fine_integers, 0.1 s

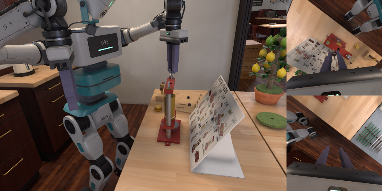R 400 -395 349, 1 0 -100, 77 -64 0, 42. L 509 42 348, -1 1 -100, -91 42 1, 21. Base. Camera 850 -665 571, -54 74 -41, 82 56 -6
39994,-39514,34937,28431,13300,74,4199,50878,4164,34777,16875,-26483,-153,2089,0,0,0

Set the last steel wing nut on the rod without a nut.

39992,-39507,34891,28444,13308,78,4199,51412,432,34024,16895,-26503,-3,0,-9,2,1
